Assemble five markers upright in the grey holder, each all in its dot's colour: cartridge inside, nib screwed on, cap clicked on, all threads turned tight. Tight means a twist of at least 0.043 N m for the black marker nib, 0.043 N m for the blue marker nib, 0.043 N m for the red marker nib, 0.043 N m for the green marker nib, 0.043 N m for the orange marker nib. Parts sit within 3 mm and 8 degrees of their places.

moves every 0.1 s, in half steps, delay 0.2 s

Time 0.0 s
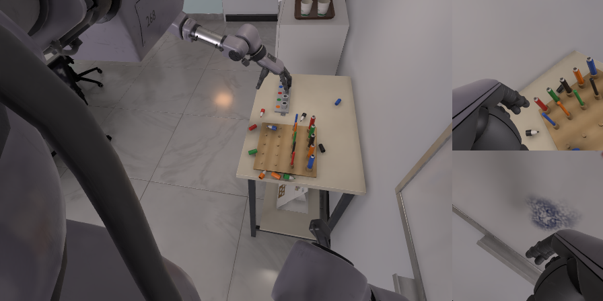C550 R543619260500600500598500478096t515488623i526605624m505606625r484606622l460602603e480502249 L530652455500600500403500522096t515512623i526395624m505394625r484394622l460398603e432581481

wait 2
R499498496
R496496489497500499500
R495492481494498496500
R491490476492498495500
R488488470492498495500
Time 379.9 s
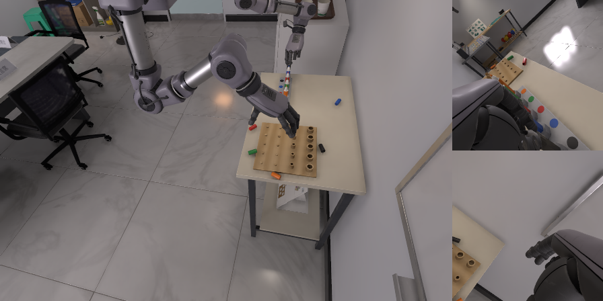C550 R520622373500600499597500478096t515488623i526605624m505606625r484606622l460602603e430612403 L564679543501600500559500581000t520461624i522441626m505451622r488457556l472460551e515592539

L497496499501522502500
Lt493488495m500497501
hold
hold
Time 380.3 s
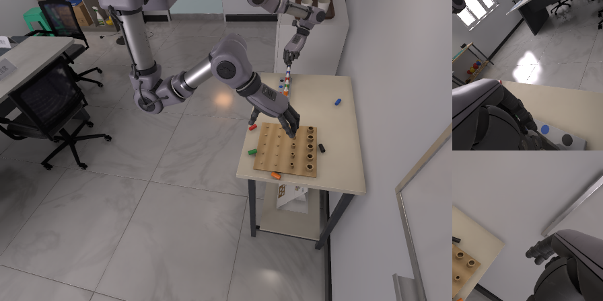C550 R519622373500600500597500478096t515488623i526605624m505606625r484606622l460602603e430612403 L564679543500600500575500566000t519461624i522441626m505452622r488457556l472460551e521589533

L500498500t497492497i499509497m500498501
L500498500500498500500t500499499i500502499m500499500
Lt501500500i500499500
L500498500500498500500t501501500
L502498499500496500500m500498500
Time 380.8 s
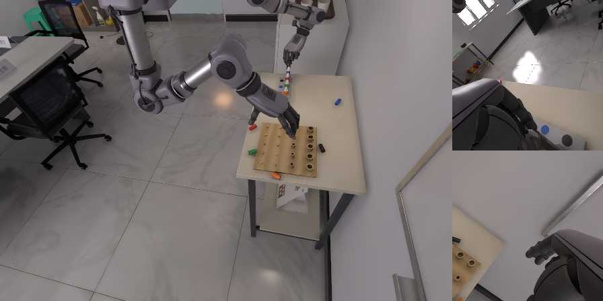C550 R519622373500600500597500478096t515488623i526605624m505606625r484606622l460602603e430612403 L564678543500600500575500566002t519463624i522439626m505452622r488457556l472460551e521589533

L501498502500492500500t500501500i500500499m500498500
L499492503500482500500t500504500i500497500m500494501
L499484503500470500500t498507500i500495499m500486502r500502504l500501503
L498468501500454500500t497506501m500485503r500503506l500501504
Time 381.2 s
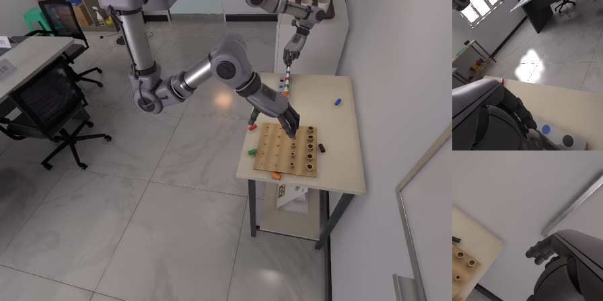C550 R520622373500600500597500478096t515488623i526605624m505606625r484606622l460602603e430612403 L564678543500600500570500571006t519464624i522437626m505450622r488457556l472460551e518591535

L499458498500444500500i500499499m500491502r500503507l500501504
L494462491498438501500t498501500i500502500r500501506l500501505
L493478481498438501500m500500501r500500504
L491490465497436499500t499500500l500501504
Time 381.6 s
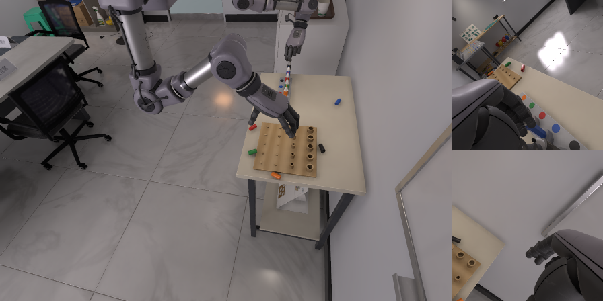C550 R519622373500600500597500478096t515488623i526605624m505606625r484606622l460602603e430612403 L564671543500600501544499590020t516470625i522434625m505436624r489460562l473461555e507596545

L489498451497436499500
L485502439497436499500r500500501
L484502431499436498500
L483500429499436498500
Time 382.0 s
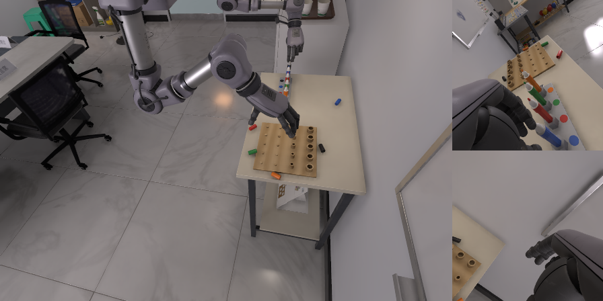C550 R519622373500600500597500478096t515488623i526605624m505606625r484606622l460602603e430612403 L561669535499600501500499600019t515470624i522436625m505437625r489460565l473462559e490599554

L485500433499436498500
L489502444499438498500
L490502452500436500500
L492502469500436500500
